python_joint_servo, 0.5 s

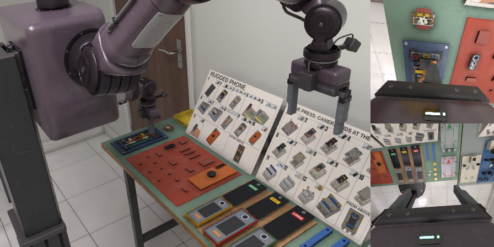R joints -11 133 3 102 -68 38 115, 426 -445 453, 0 0 -100, 0 -100 0, 110. L joints 11 9 26 70 -26 -83 -1, 473 410 41, 0 0 -100, 1 -100 0, 0. Torso joints 855. Base. Camera -194 -896 838, 48 74 -47, 82 -57 -6
right.servo_j([-0.189, 2.313, 0.055, 1.788, -1.195, 0.665, 2.014])
right.gripper.move(0.110)
left.servo_j([0.197, 0.152, 0.448, 1.224, -0.451, -1.453, -0.013])
left.gripper.move(0.000)
torso.move(0.855)
base.move(0.000, 0.000, 0.000)

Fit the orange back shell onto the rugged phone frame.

right.servo_j([-0.188, 2.314, 0.055, 1.789, -1.196, 0.666, 2.015])
left.servo_j([0.137, 0.073, 0.237, 1.340, -0.438, -1.481, 0.199])
left.gripper.move(0.045)
